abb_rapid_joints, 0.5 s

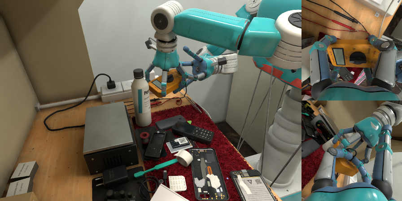R joints 42 25 -57 119 -41 -71 148, 522 -49 145, 98 19 9, 16 -96 23, 2, tips 0 -7 111, 84 0 118, 0 8 111, -83 0 119. L joints 96 6 -52 38 -102 93 -65, 573 -46 116, 0 -18 -98, -40 -90 16, 95, tips 0 56 123, 53 0 124, 0 -53 123, -50 0 123. Torso joints 314. Camera 752 512 411, -18 -83 -52, -96 26 -7
T_ROB_R: MoveAbsJ [42.4,24.7,-57.1,119.1,-41.3,-71.2,147.8], vmax, fine, tool0;
T_ROB_R: g_MoveTo 2.0;
T_ROB_R: Set_thumb [0.0,-7.2,110.5];
T_ROB_R: Set_index [83.8,0.0,118.3];
T_ROB_R: Set_middle [0.0,8.2,110.9];
T_ROB_R: Set_ring [-82.8,0.0,118.9];
T_ROB_L: MoveAbsJ [95.6,6.3,-52.1,38.0,-101.7,92.7,-65.2], vmax, fine, tool0;
T_ROB_L: g_MoveTo 95.0;
T_ROB_L: Set_thumb [0.0,55.7,122.6];
T_ROB_L: Set_index [53.2,0.0,123.6];
T_ROB_L: Set_middle [0.0,-52.6,123.3];
T_ROB_L: Set_ring [-50.1,0.0,123.3];
Set_torso [313.8];

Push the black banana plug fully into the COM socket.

T_ROB_R: MoveAbsJ [41.7,24.8,-57.5,118.7,-42.0,-70.8,148.3], vmax, fine, tool0;
T_ROB_R: g_MoveTo 0.0;
T_ROB_R: Set_thumb [0.0,8.5,96.6];
T_ROB_R: Set_index [85.1,0.0,117.8];
T_ROB_R: Set_middle [0.0,-15.9,86.9];
T_ROB_R: Set_ring [-83.3,0.0,118.6];
T_ROB_L: MoveAbsJ [96.0,6.2,-51.8,37.2,-101.2,93.3,-65.7], vmax, fine, tool0;
T_ROB_L: g_MoveTo 80.2;
T_ROB_L: Set_thumb [0.0,25.7,118.6];
T_ROB_L: Set_index [15.6,0.0,116.0];
T_ROB_L: Set_middle [0.0,-12.7,113.3];
T_ROB_L: Set_ring [-10.1,0.0,112.3];
